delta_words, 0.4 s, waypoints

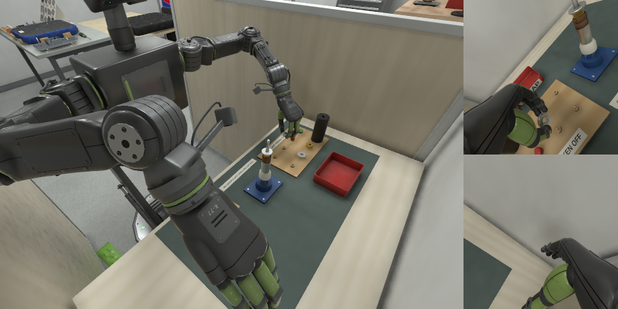R -1 334 132, 0 100 0, 77 0 -64, 96, tips 15 -12 123, 21 106 124, 4 106 125, -13 107 122, -28 104 102. L 197 548 709, 1 100 -2, -51 2 86, 22, tips 15 -27 124, 24 -64 125, 7 -65 126, -10 -41 58, -22 -42 52. Base. Camera 645, -2 68 73, 100 3 0

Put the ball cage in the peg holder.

R right 0 L right 4 down 33 away 7 tipaway 0 close 15t500494499i499502500m500505498r500500500l501500500 B500500500
